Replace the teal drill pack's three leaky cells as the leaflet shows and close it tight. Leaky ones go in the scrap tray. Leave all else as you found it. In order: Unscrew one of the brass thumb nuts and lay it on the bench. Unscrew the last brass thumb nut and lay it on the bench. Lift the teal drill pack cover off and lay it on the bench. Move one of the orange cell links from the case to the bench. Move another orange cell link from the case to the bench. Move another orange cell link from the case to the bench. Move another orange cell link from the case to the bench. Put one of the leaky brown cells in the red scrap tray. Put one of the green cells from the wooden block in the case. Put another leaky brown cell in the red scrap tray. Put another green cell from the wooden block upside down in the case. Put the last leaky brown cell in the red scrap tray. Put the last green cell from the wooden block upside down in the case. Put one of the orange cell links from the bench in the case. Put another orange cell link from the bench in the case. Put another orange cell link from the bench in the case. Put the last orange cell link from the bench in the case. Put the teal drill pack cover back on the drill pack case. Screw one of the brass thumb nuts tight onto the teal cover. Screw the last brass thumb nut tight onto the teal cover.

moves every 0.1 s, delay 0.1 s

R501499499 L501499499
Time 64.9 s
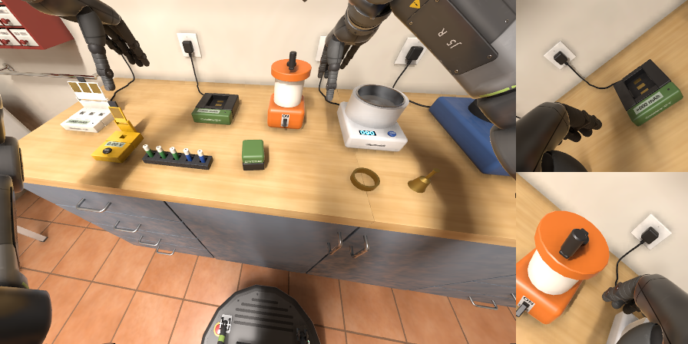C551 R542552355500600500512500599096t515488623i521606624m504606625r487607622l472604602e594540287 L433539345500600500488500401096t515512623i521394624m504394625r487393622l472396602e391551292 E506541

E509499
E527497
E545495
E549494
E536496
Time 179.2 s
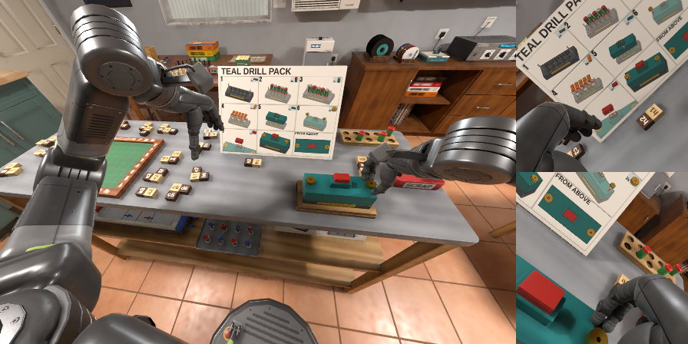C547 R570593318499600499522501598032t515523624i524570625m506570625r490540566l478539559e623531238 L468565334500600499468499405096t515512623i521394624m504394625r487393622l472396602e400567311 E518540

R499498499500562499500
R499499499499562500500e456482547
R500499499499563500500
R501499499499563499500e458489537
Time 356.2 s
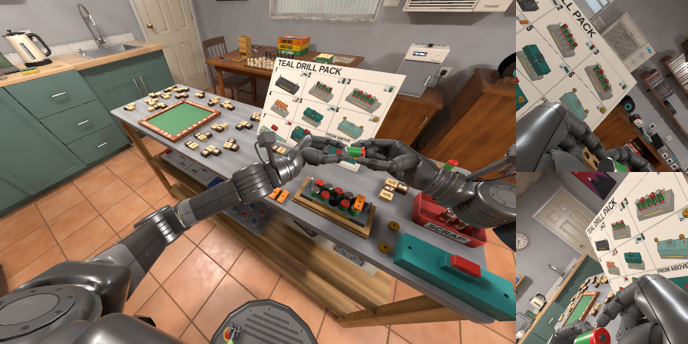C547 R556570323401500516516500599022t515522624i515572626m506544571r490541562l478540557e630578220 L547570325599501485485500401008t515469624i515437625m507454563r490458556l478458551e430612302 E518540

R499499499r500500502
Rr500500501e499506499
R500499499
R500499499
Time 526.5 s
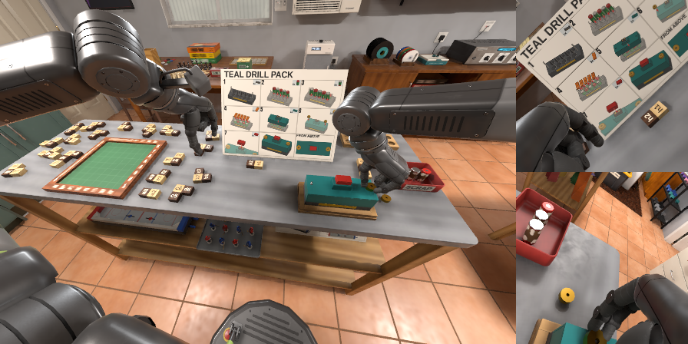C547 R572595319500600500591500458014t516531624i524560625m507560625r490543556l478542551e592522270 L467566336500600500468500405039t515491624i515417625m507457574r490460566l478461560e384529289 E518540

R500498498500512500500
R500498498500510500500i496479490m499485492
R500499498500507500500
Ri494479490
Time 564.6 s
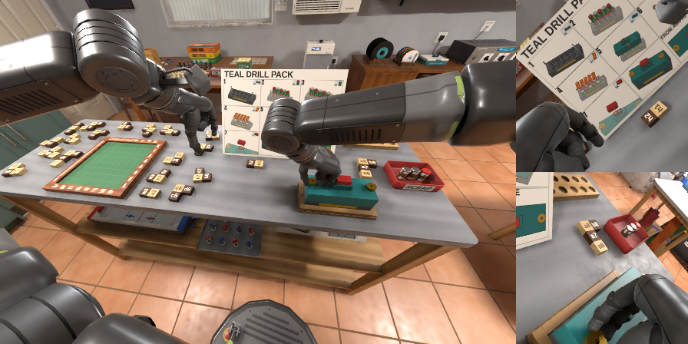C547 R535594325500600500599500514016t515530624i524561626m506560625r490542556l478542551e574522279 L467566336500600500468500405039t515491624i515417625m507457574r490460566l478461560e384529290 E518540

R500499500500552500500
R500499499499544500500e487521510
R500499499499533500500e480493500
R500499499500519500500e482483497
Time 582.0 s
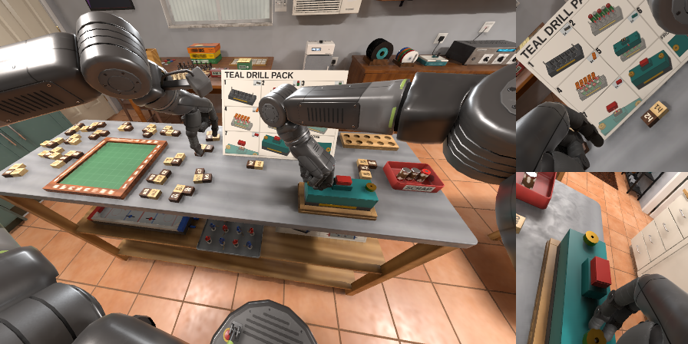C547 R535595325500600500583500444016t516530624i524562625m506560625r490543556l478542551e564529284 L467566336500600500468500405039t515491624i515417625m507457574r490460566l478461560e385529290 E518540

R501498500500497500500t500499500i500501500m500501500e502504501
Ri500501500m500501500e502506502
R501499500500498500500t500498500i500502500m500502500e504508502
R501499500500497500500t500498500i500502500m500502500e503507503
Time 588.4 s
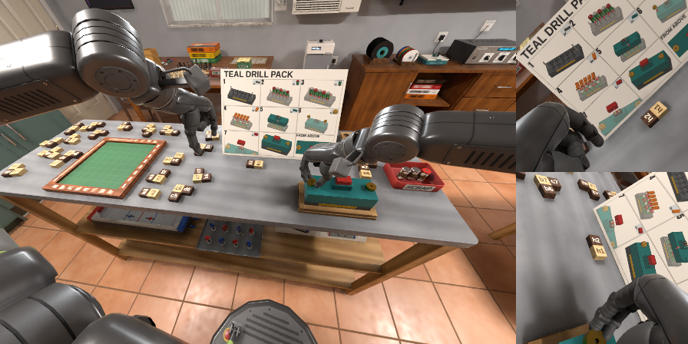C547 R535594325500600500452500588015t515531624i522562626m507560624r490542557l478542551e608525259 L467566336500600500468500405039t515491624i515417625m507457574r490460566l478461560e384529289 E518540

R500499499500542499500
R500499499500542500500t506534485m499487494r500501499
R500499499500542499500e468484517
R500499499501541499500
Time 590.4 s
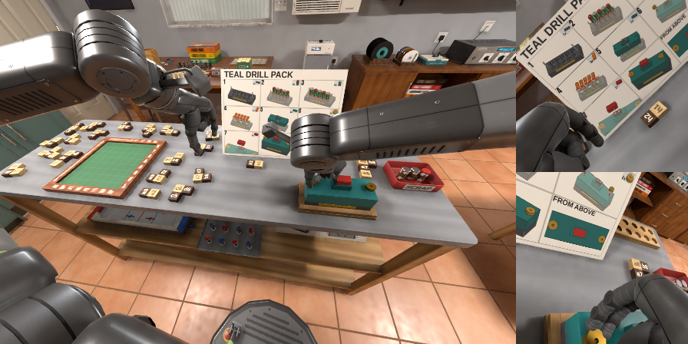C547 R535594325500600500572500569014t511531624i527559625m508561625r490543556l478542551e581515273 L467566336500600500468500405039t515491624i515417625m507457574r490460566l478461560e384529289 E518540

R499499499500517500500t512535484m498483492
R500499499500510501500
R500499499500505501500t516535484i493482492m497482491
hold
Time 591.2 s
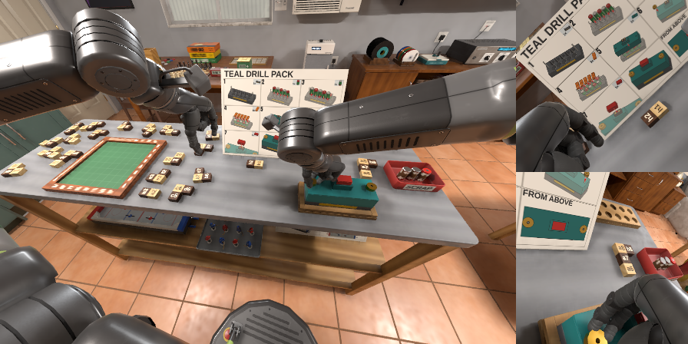C547 R535594325499600500582501557014t510531624i522561626m505560624r490543556l478542551e578516274 L467566336500600500468500405039t515491624i515417625m507457574r490460566l478461560e384529289 E518540

Rt506514496i501489497m500495498
Rt491500499i502499500m499500500
Rt491499499i500501500m499501500
Rt493499499i501501499m500501499
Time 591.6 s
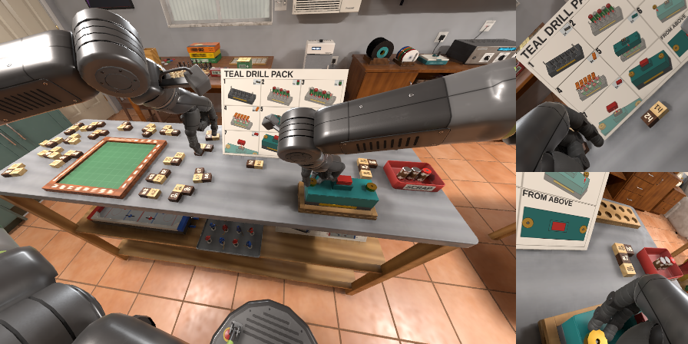C547 R535594325499600500582501557017t515530624i524561626m504561625r490543556l478542551e578516274 L467566336500600500468500405039t515491624i515417625m507457574r490460566l478461560e384529289 E518540

Rt496499499i501502499m501502499
Rt498497500i500505500m500504500r500500501
R501498499t502491500i499511500m501512500r500497503l501498503
Rt504493501i499509500m502512501r500498506l500498505
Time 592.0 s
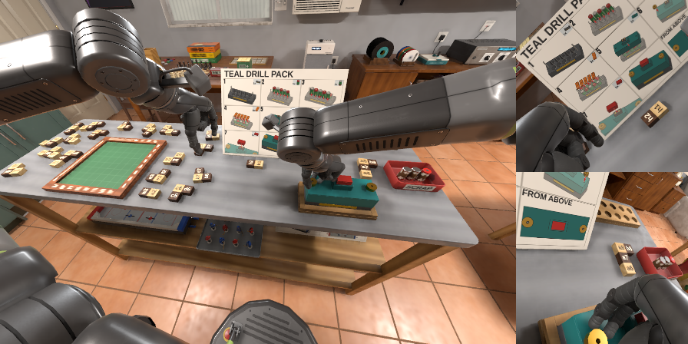C547 R535594325499600500582501557023t510527623i524565625m504565625r490542556l478541551e578516274 L467566336500600500468500405039t515491624i515417625m507457574r490460566l478461560e384529289 E518540

Rt504496501i500505500m502506501r500499504l500499504
Ri500501500r500500506l500500502
Rt502500500m500498500l500500502
Rr500500504
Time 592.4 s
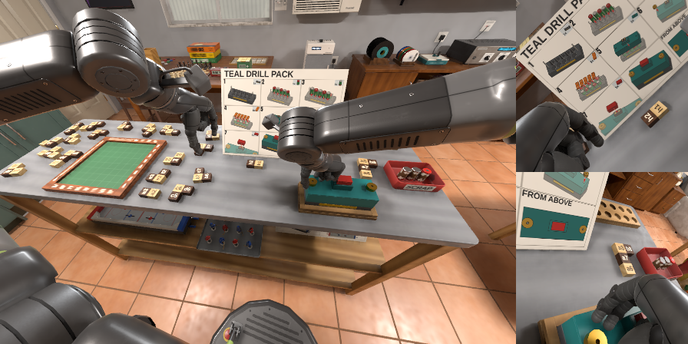C547 R535594325499600500582501557037t514521624i524573625m506573626r490540563l478540556e578516274 L467566336500600500468500405039t515491624i515416625m507457574r490460566l478461560e384529289 E518540

R500498499t501500500
Rl501500502
R500497499
R501496498
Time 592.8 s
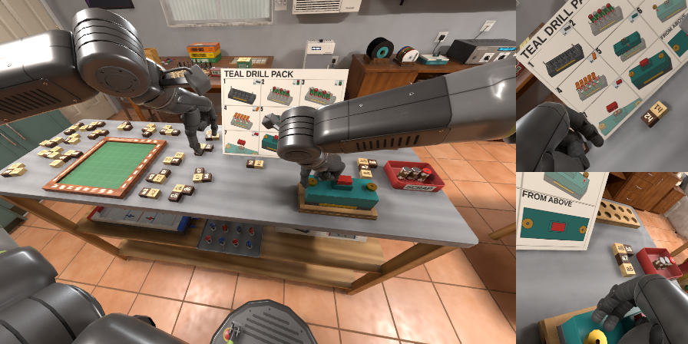C547 R535594325499600500582501557037t515521624i524573625m506572625r490540566l479539558e578516274 L467566336500600500468500405039t515491624i515417625m507457574r490460566l478461560e384529289 E518540

R501491498l500500501
R501484498
R501476499
R501471499
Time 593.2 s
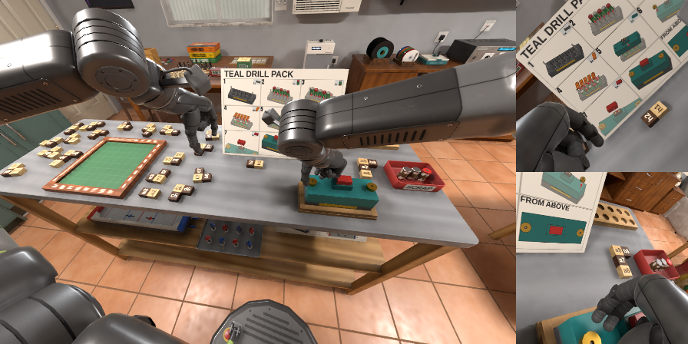C547 R535590324499600500582501557037t515521624i524573625m506572625r490540566l479539559e578514273 L467566336500600500468500405039t515491624i515417625m507457574r490460566l478461560e384529289 E518540

R503467498500498500500e504484487
R507463496500494500500
R516462491501490500500
R527465486500487499500
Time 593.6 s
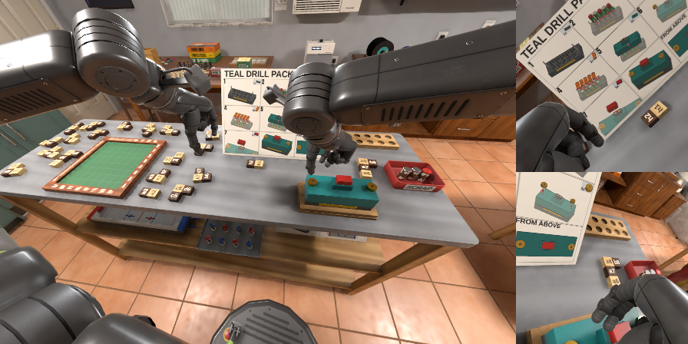C547 R536578324499600500580501560037t515521624i524573625m506572625r490540566l479539559e580509268 L467566336500600500468500405039t515491624i515416625m507457574r490460566l478461560e384529289 E518540

R538472480500484499500
R546478477500482500500e553499457
R550486475500480500500e558507452
R552490474500479500500e558515448
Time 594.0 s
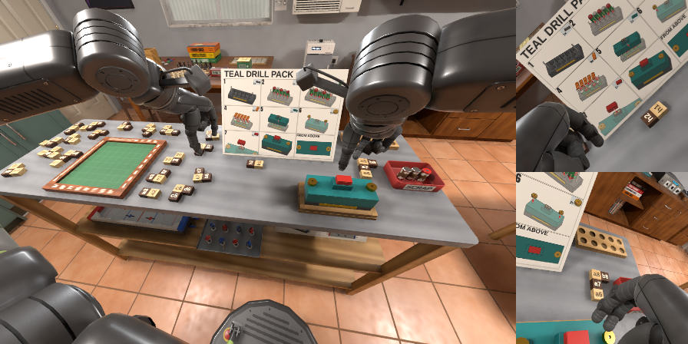C547 R550568317500600500565500576037t515521624i524573625m506572625r490540566l479539559e596507256 L467566336500600500468500405039t515491624i515417625m507457574r490460566l478461560e384529289 E518540

R552495474500480499500e554523447
R552496474500481500500e550529444
R547497477500484500500
R540497480500487500500
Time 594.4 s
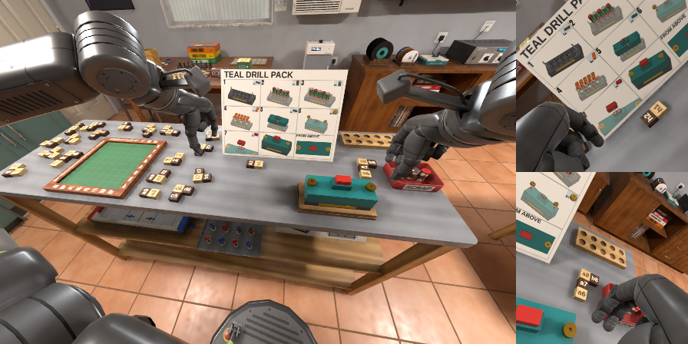C547 R569566308500600500544500590037t515521624i524573625m506572625r490540566l479539559e616514235 L467566336500600500468500405039t515491624i515417625m507457574r490460566l478461560e384529290 E518540

R530498484500491499500
R522498488499494499500
R512498494
R505498498
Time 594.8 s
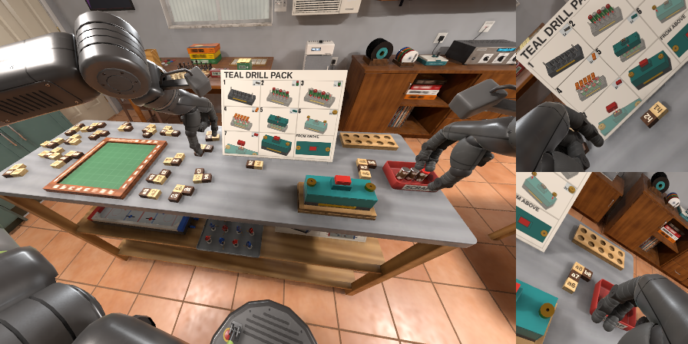C547 R580566302500600500533500594037t515521624i524573625m506572625r490540566l479539559e626524221 L467566336500600500468500405039t515491624i515417625m507457574r490460566l478461560e384529290 E518540

R501499499500500500500
hold
hold
hold
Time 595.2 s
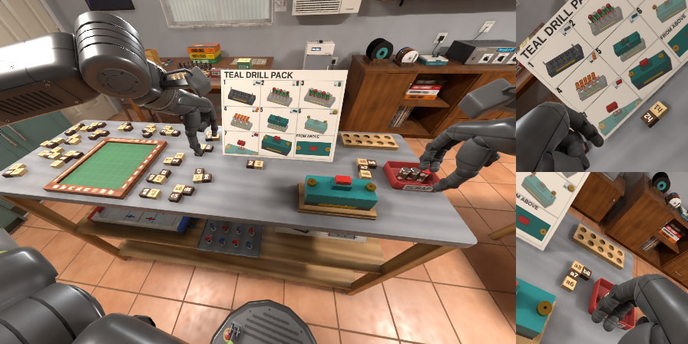C547 R581566302500600500533500594037t515521624i524573625m506572625r490540566l479539559e626525220 L467566336500600500468500405039t515491624i515417625m507457574r490460566l478461560e384529290 E518540

hold
hold
hold
hold
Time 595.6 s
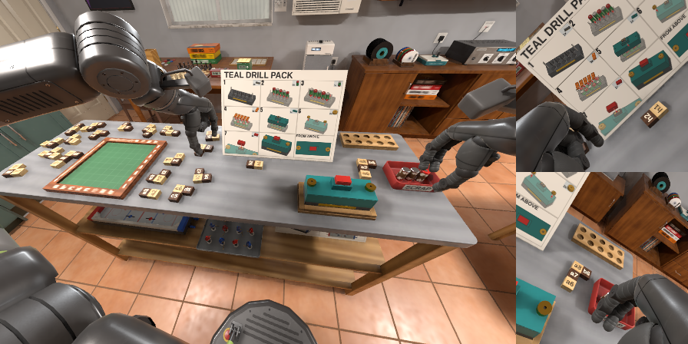C547 R581566302500600500533500594037t515521624i524573625m506572625r490540566l479539559e626525220 L467566336500600500468500405039t515491624i515417625m507457574r490460566l478461560e384529290 E518540

done
